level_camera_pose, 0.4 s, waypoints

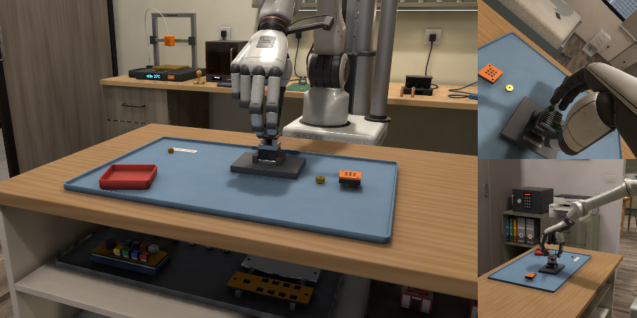R 67 208 890, -1 100 -2, -31 -2 -95, 53, tips 21 29 177, 34 103 178, 9 104 178, -14 57 93, -31 55 84. Base. Camera 312, 0 30 95, 100 -1 0
R517552473499600498469498405053t500500500i500500500m500500500r500500500l500500500 B500500500

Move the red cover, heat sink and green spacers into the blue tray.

R517556473499600498469498405053
